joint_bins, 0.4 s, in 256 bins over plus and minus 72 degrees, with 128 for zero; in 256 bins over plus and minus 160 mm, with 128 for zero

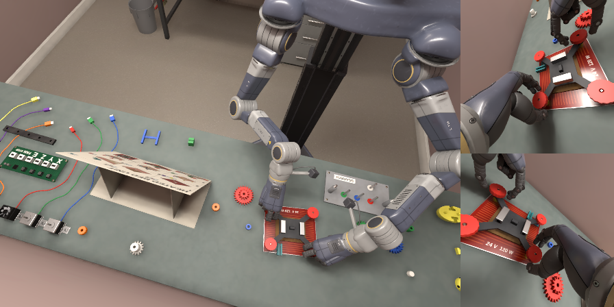R joints 21 24 -58 96 -1 -78 36, 498 -51 48, 0 0 -100, 100 7 0, 46, tips 17 16 124, 24 78 125, 7 77 125, -10 41 57, -22 41 52. L joints 37 66 -90 66 88 -48 -35, 586 123 47, 0 1 -100, -56 83 1, 47, tips 15 -16 125, 24 -77 125, 7 -79 126, -10 -41 59, -22 -41 54. Torso joints 622. Base. Camera 789 -143 921, -45 -12 -88, -32 95 3

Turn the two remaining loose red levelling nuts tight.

146 136 124 123 179 141 59 125 128 128 128 128 128 128 128 128 128 128 128 131 129 127 131 130 114 135 150 53 118 226 125 128 128 128 128 128 128 128 128 128 128 128 129 128 129 130 127 128 128 128
